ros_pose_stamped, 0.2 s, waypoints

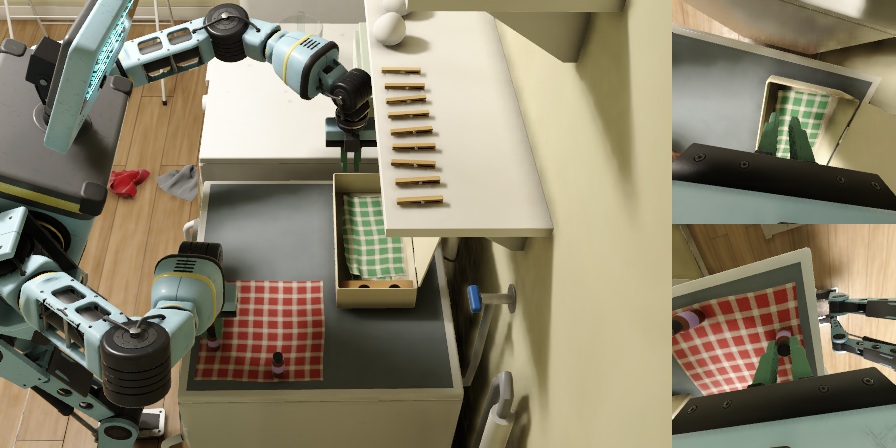R 346 -198 61, 0 0 -100, -100 1 0, 17. L 629 203 128, 1 0 -100, 100 -1 1, 15. Base. Camera 539 -1135 1359, 3 68 -73, 100 -3 2
right_pose: {position: {x: 0.3457, y: -0.1976, z: 0.0607}, orientation: {x: -0.704, y: 0.710, z: -0.001, w: 0.000}}
right_gripper: {position: 0.0171}
left_pose: {position: {x: 0.6290, y: 0.2034, z: 0.1278}, orientation: {x: 0.710, y: 0.704, z: 0.005, w: 0.005}}
left_gripper: {position: 0.0152}
base: {forward: 0.0000, left: 0.0000, turn_left: 0.000}

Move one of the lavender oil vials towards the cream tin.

right_pose: {position: {x: 0.3468, y: -0.1978, z: 0.0682}, orientation: {x: -0.706, y: 0.708, z: -0.001, w: 0.003}}
right_gripper: {position: 0.0094}
base: {forward: -0.0009, left: 0.0002, turn_left: 0.001}
